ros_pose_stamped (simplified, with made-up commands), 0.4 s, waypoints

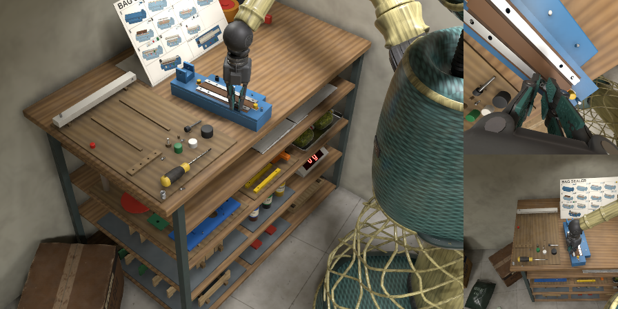R 561 -323 81, 1 5 -100, -99 13 0, 15. Base. Camera 601 1130 1276, -1 -71 -70, -100 1 0
pose: {position: {x: 0.5615, y: -0.3226, z: 0.0814}, orientation: {x: -0.659, y: 0.752, z: 0.015, w: 0.018}}
gripper: {position: 0.0146}
base: {forward: 0.0000, left: 0.0000, turn_left: 0.000}

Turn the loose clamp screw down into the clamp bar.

pose: {position: {x: 0.5546, y: -0.3242, z: 0.0808}, orientation: {x: -0.912, y: 0.410, z: 0.024, w: 0.012}}
